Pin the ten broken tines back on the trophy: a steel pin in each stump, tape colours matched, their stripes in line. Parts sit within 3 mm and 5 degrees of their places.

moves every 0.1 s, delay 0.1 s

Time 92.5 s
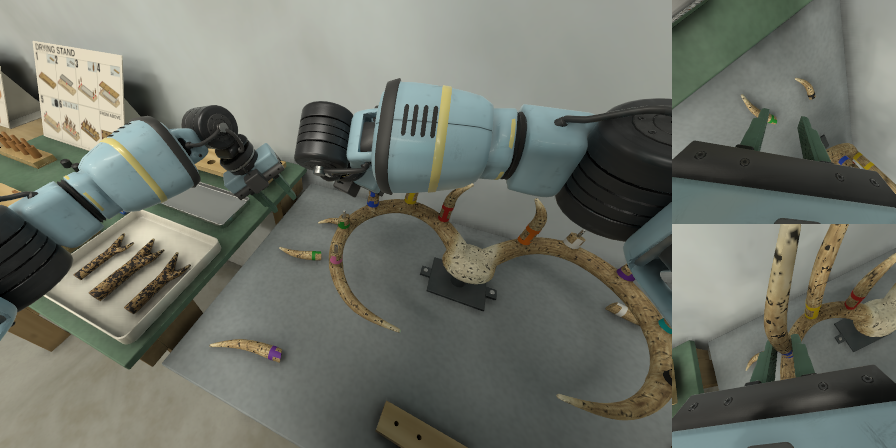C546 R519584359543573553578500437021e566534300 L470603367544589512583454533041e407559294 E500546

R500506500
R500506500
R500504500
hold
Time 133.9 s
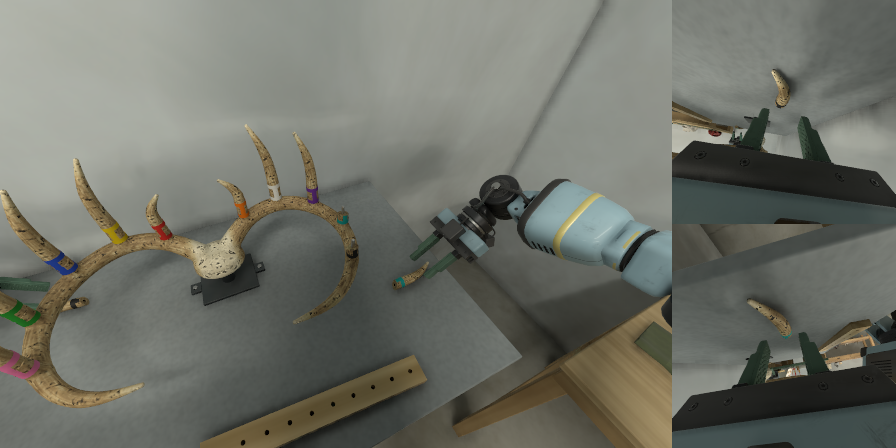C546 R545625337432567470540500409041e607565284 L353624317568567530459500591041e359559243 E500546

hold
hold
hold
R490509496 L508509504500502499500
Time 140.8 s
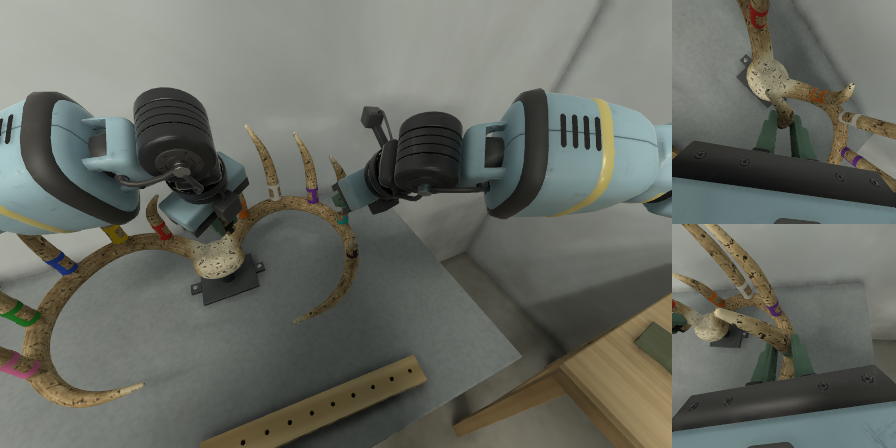C546 R502582346458574553579501562020e598535292 L451586333487594532551479583018e388547285 E500546

R500505500
R500505500
R500505500
R500506500
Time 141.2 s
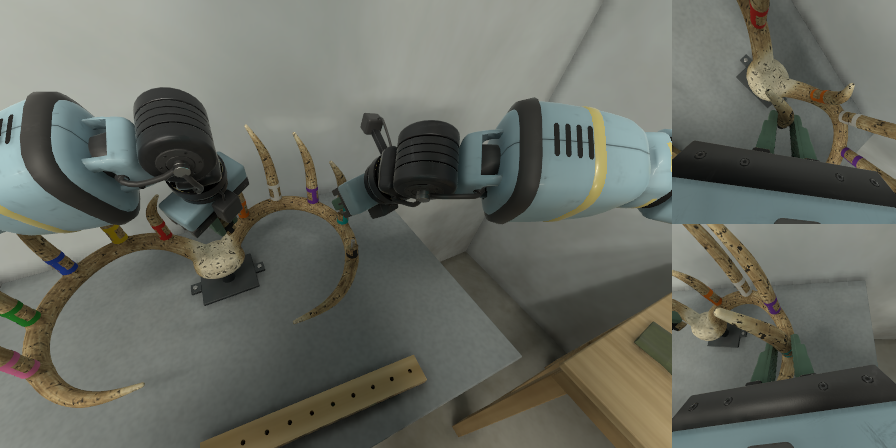C546 R502585346458574553579501562020e598536292 L451586333487594532551479583018e388547285 E500546

R500506500
R500506500
R500504500
hold
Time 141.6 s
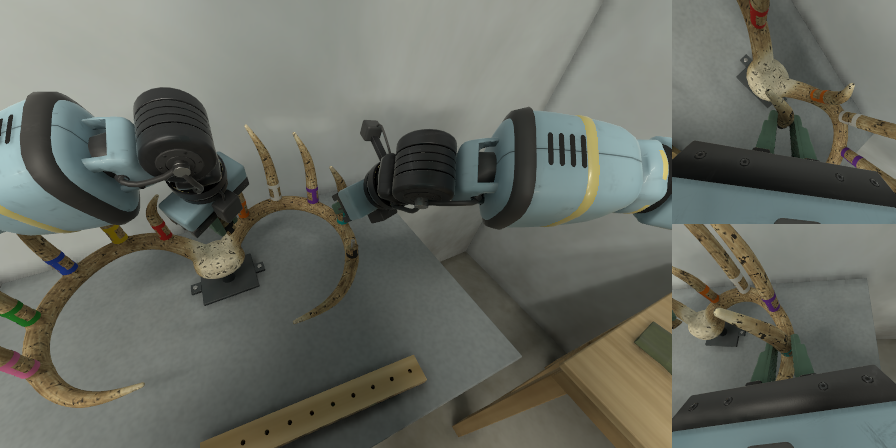C546 R502587346458574553579501562020e598538292 L451586333487594532551479583018e388547285 E500546

hold
hold
R500501501500500500521
hold
R500501500
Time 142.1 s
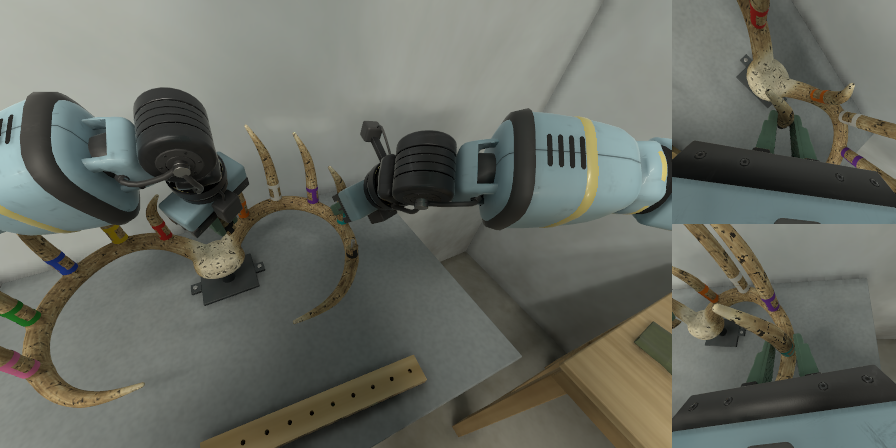C546 R502587346458574553579501562034e598538292 L451586333487594532551479583018e388547285 E500546

hold
R503495496
R507487491
R513479485
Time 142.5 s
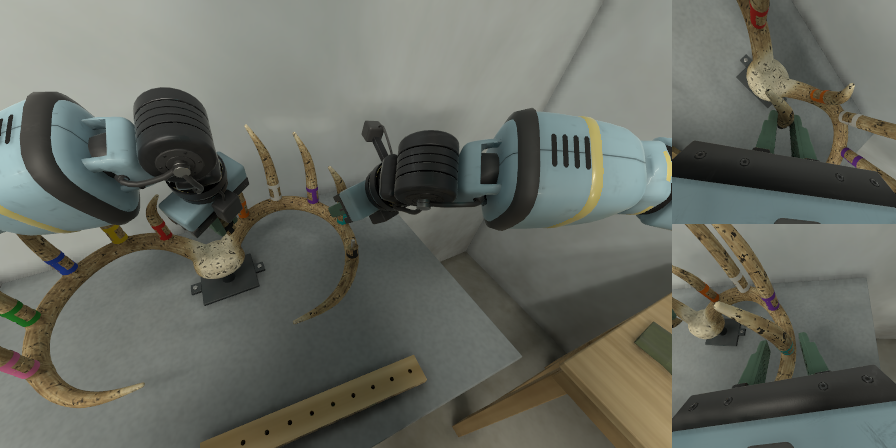C546 R503586345458574553579501562041e599538292 L451586333487594532551479583018e388547285 E500546

R518474481
R526476480500501500500e524483483
R536485481499502499500
R545494484499503499500
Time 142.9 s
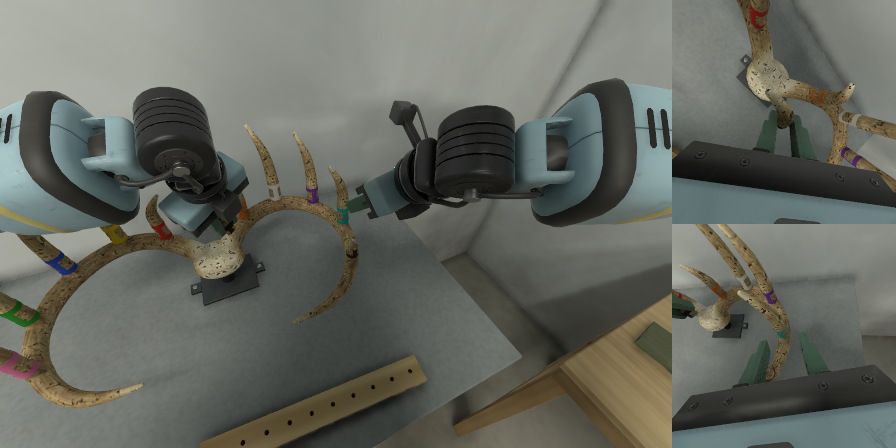C546 R512576337459574554580501561041e607532287 L451586333488594532551479583018e388546285 E500546

R550500487500505500500
R551507489500505500500
R550510491499504500500
R544510493499503499500e529507466
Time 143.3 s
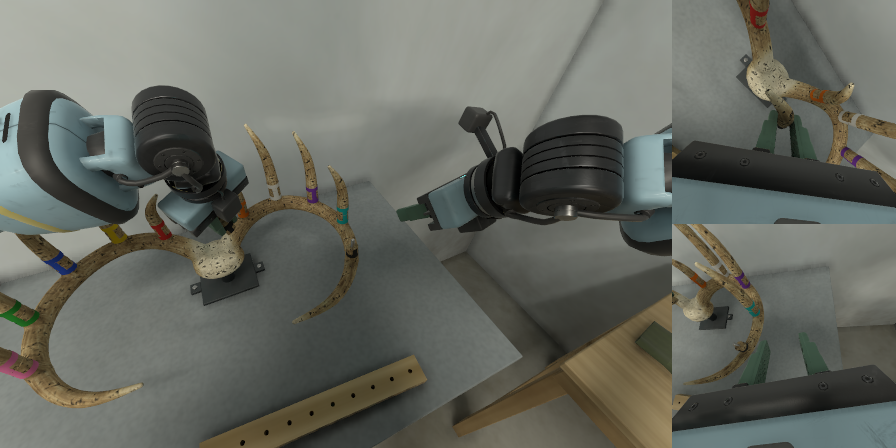C546 R533577331462574556583501556041e623533273 L451586333488594532551478583018e388546285 E500546

R533507495e519503474
R519504497500501500500
R508502499
R502501500
